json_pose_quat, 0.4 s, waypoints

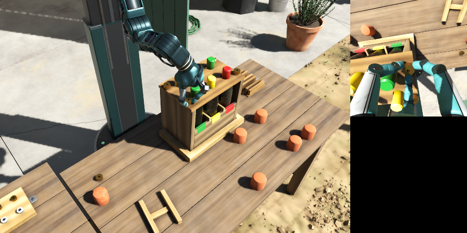R 540 40 292, 0 0 -100, -47 -88 0, 22, tips 0 -20 151, 16 9 151, -17 10 151. Base. Camera 1212 -408 1037, -60 35 -72, 51 86 0
{"arm": {"position": [0.540, 0.040, 0.292], "rotation": [0.000, 0.971, -0.240, -0.001], "gripper": 0.022, "thumb": [0.000, -0.020, 0.151], "index": [0.016, 0.009, 0.151], "middle": [-0.017, 0.010, 0.151]}, "base": [0.000, 0.000, 0.000]}

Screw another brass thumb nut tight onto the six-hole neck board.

{"arm": {"position": [0.540, 0.040, 0.293], "rotation": [0.000, 0.904, -0.428, 0.002], "gripper": 0.023, "thumb": [0.000, -0.021, 0.151], "index": [0.017, 0.010, 0.151], "middle": [-0.018, 0.010, 0.152]}}
